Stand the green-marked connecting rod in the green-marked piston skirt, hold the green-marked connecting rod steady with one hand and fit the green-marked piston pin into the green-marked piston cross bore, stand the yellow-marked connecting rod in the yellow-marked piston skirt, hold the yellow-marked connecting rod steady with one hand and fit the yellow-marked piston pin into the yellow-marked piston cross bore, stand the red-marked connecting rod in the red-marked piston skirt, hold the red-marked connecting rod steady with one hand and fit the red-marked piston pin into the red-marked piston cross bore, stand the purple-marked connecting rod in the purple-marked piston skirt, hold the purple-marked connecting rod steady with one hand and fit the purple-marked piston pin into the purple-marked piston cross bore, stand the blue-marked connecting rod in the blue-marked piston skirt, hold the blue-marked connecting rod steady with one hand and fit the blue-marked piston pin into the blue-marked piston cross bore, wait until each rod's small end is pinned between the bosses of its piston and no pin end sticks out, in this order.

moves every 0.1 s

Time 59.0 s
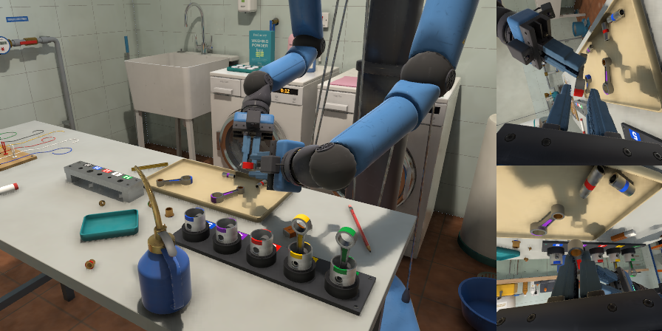C523 R501591462490563423600505492010e547537574 L504585448447533578491590456026e590539454

L493504511
L491505512
L492505511
L495503507500499500474
L498501504
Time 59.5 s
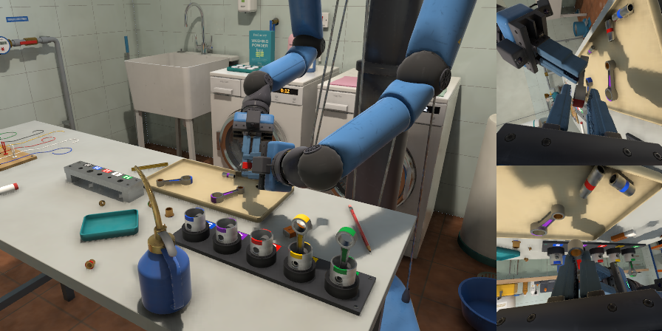C523 R501591462490563423600505492010e547537574 L500587454447532578492590457026e588538455

hold
hold
hold
hold
R500500500500500500514
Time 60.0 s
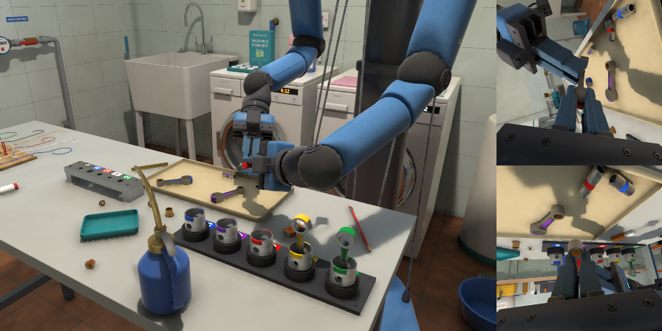C523 R501591462490563423600505492010e547537574 L500587454446532578492590457014e588539456

R500500500500500500513
hold
hold
R500499501500500500496
R501497503
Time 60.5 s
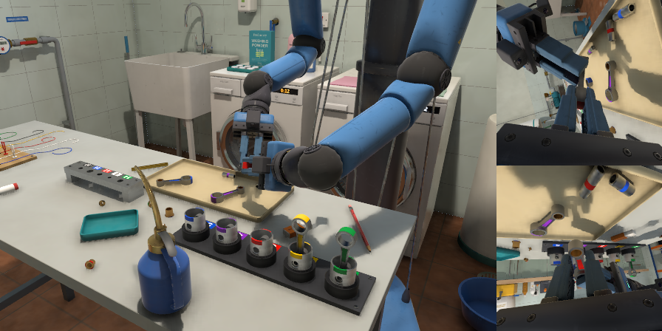C523 R501591462490563423600505492020e547537574 L500587454447532578492590457014e588539456

R501495506 L500499499
R502493510502501498500 L500498498499501501500
R504492512504501496500 L501497495497501501500
R506492512507502494500 L502494487492502503500
R508494513509504492500 L503489478486504506500
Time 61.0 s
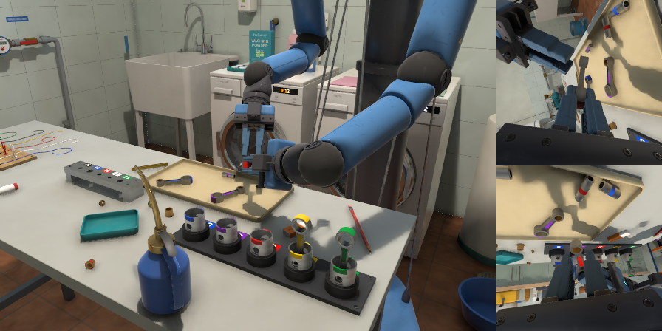C523 R502587467493568427600500490020e550535576 L500586451447536577489587452014e589538455

R508497511512506490500 L504484467479507509500
R508500509514508490500 L505482458474508510500
R507503507514510491500 L505482454472509510500
R507505507514513493500 L505484452471510509500
R506507507513515495500 L505486450470510508500
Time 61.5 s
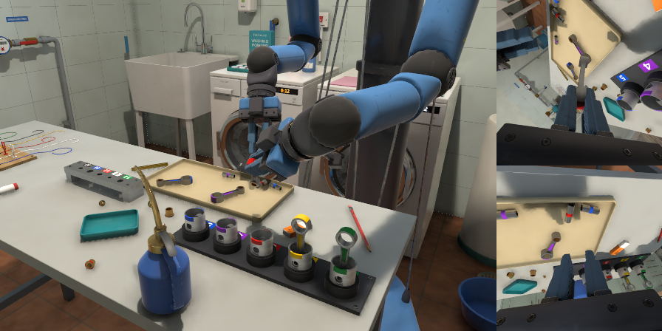C523 R507588472494585448595488471020e544537576 L503577428449561561466551421014e588537450

R506508508512516497500 L505489450470509507500
R506509508511518499500 L505493453472509505500
R506510507509519501500 L505497457474508503500
R505510507507518502500 L504503466480506502500
R504508505506516502500 L502508478487504501500
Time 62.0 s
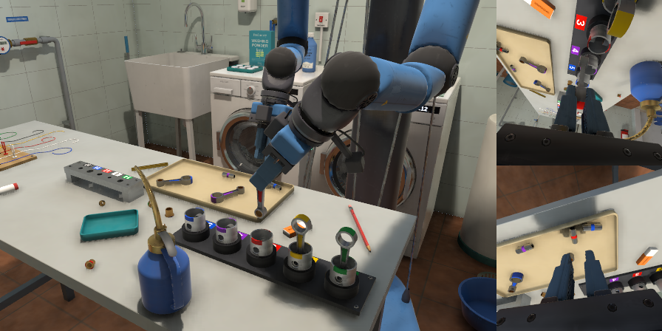C523 R510593476481593468580496440020e534538574 L505574404451580534450506414014e586535445

R503506504504511502500 L501510489493502500500
R502504503502507501500 L501508496
L501504500
R500500500500501500500
L500500501
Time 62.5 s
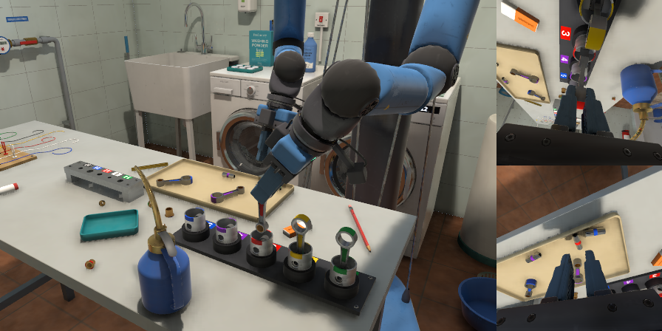C523 R510595478476594475572500430020e531539572 L506577401452582530448500415014e586535444

hold
R500501500
R499506499 L500501500
R497512498 L500503500500500501500
R495519495501500500500 L500505500
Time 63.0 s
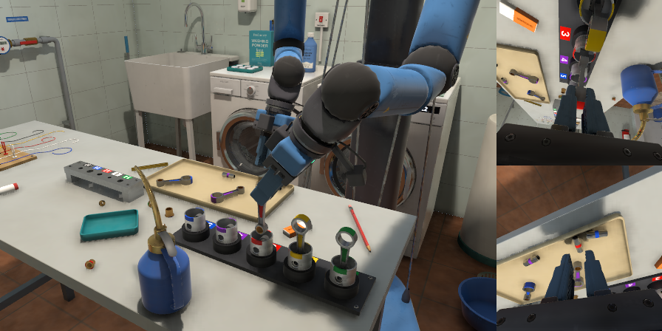C523 R509599477476594475572500430020e531539571 L506579401451582530448500414014e586535444

R494525494 L500508501500499501500
R494524494 L500510500
R495518495 L500511500
R497511497 L500511500
R499505499 L500510500
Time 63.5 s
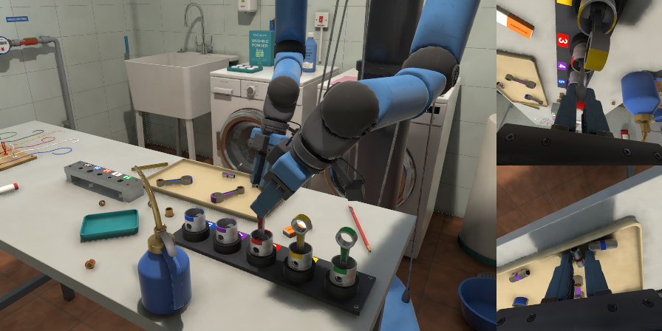C523 R507609474476594476572501430020e532541566 L506585401450581530449500414014e587535445

L500508500
R500501500500500500480 L500505500
L501503500
hold
L500500500
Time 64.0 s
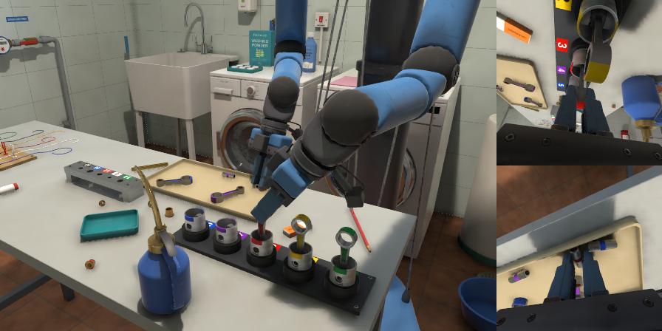C523 R507609474476594476572500430011e532541566 L506587401450581529449500414014e587535445

hold
hold
R499500500
R497498498
R495497495
R493499492
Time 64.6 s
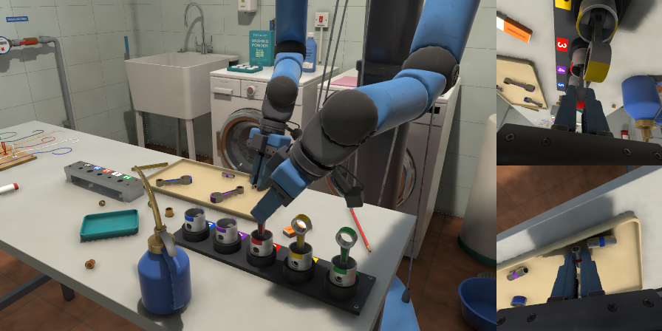C523 R506608473476594476572500430011e532541565 L506587401450582529449500414014e587535445

R492502492500500500515
R494501495500500500507
R498500498
R500500500
R501500501
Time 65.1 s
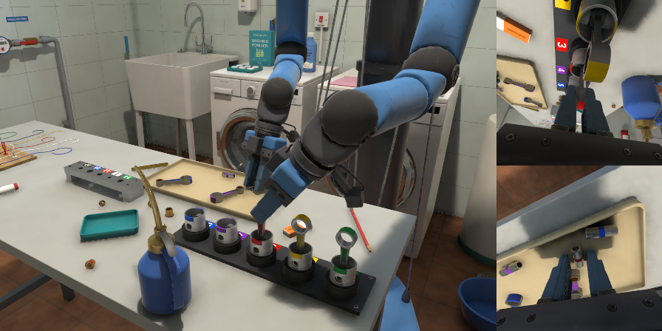C523 R503609470476594476572500430026e532542562 L506587401450582529449500414014e587535445

R505499506
R509499510
R508500508
R506501505499500500482
R503501503
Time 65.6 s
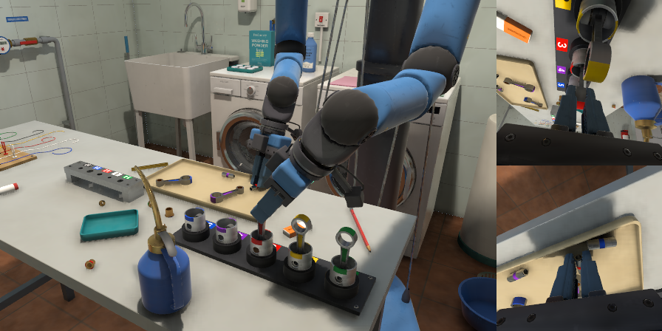C523 R507609474476594475572500430011e532541566 L506587401450582529449500414014e587535445

hold
hold
R500500500
R500496500
R501491498
R502485489500499499500
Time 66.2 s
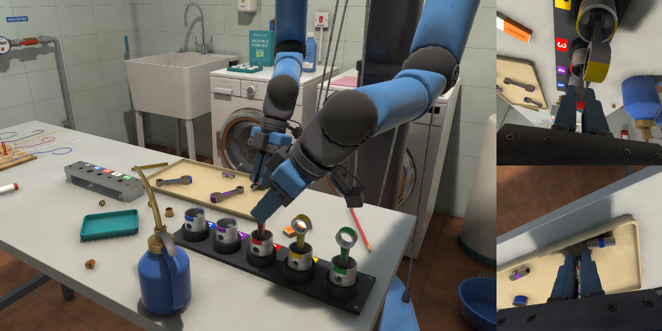C523 R507607474476594475572500430011e532541567 L506587401450582529449500414014e587535445

R504481477499497498500
R506481464498496497500
R508483452497494496500
R509487444497493495500
R510492441496493494500
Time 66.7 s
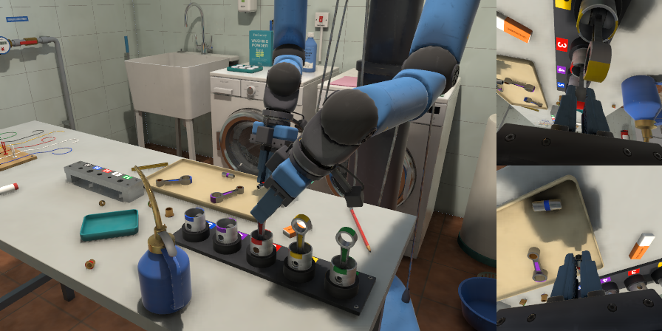C523 R510598452484594470577493437011e529544549 L506587401450582529449500414014e587535445

R511497440495493494500
R510501441495493495500
R508505446496494496500
R505507452496495496500
R500507463
